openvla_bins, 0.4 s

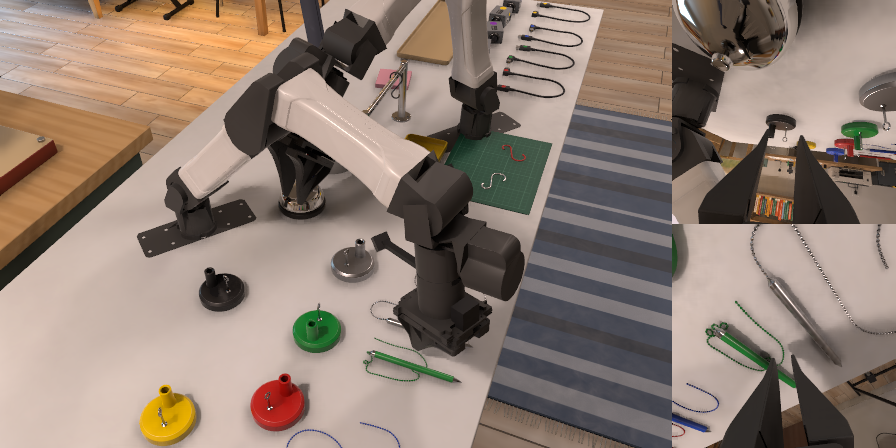R 115 158 854, 13 83 54, 78 -42 46, 16. L -66 -49 1013, -43 89 11, 74 42 -52, 30. Camera 714, -3 -75 -66

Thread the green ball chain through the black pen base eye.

130 139 136 128 129 128 54 128 128 128 128 128 128 102
